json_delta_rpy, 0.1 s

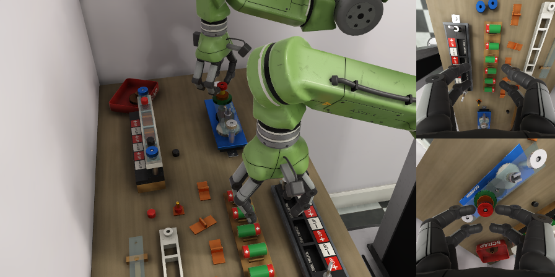R 440 -255 105, 0 0 -100, 64 76 0, 30, tips 19 -23 131, 18 23 131, -18 14 130, -18 -13 130. L 426 165 150, 0 0 -100, 100 0 0, 55, tips 18 36 146, 18 -36 146, -18 -36 147, -18 36 146. Base. Camera 587 585 683, -11 -74 -66, -98 17 -3

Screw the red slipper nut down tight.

{"right": {"grip": 0.33, "thumb": {"thumb_x": -1.0, "thumb_y": 0.8, "thumb_z": -0.8}, "index": {"index_x": 0.0, "index_y": -2.1, "index_z": 0.2}}}
